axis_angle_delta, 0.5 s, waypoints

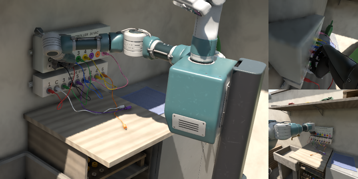R 707 -248 211, 41 -26 -87, -30 -94 14, 0, tips 16 37 105, 18 59 107, 6 45 63, -10 44 55, -22 42 51. Base. Camera -255 1250 864, 35 -86 -38, -91 -41 9

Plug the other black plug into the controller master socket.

position: 0.3 -0.1 -0.1; rotation: 0.13 -0.03 0.99 0.2; gripper: 0.3; thumb: 0.0 -0.3 0.0; index: 0.0 0.2 0.0; middle: 0.0 0.0 0.0; ring: 0.0 0.0 0.0; little: 0.1 0.0 -0.1
base: 0.0 0.0 0.0
